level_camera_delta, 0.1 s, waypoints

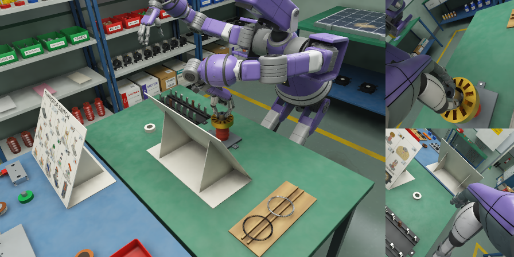R -219 457 1393, 0 100 0, -58 0 -81, 96, tips 15 -12 123, 21 106 124, 4 106 125, -13 107 122. L 72 662 1021, -1 100 2, -100 -1 -3, 19, tips 15 -30 125, 24 -64 125, 6 -65 125, -10 -43 55. Base. Camera 794, -4 58 81, 100 7 0

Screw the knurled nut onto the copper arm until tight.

R500500501500501500500 L500500502500499500486t500501500i500501500m500501500r500501501 B500500500
